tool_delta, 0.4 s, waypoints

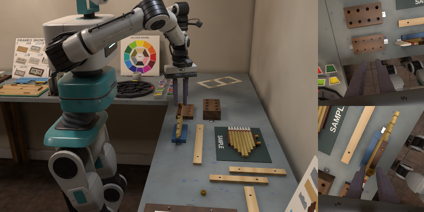R 79 489 1261, 0 100 0, -98 0 -18, 27. L 95 379 1468, 0 100 0, -13 0 -99, 24. Base. Camera 628, -1 37 93, 100 3 0

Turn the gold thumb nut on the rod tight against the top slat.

R500500500500500405500 L500500500 B500500500
